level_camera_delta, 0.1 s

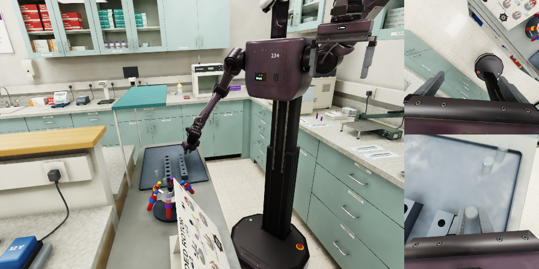R -131 648 1353, -31 82 49, 84 0 54, 26. L 352 75 601, 0 100 0, -72 0 70, 110. Base. Camera 684, -2 36 93, 100 5 0

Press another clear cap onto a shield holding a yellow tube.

R500500500500500500490 L500500500500500500500 B500500500
